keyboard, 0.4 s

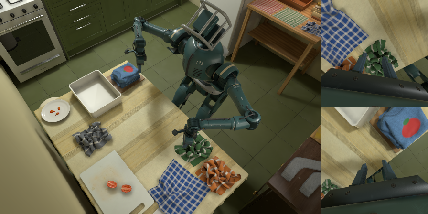R -139 1181 1156, -8 99 -10, -16 8 98, 44. L 149 1243 627, -12 99 2, 9 -1 100, 44. Base. Camera 2180, 1 82 58, 100 -1 0

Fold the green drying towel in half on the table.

R> d33 f12 s73 k3 q15 j3 L> d10 s16 e9 l1
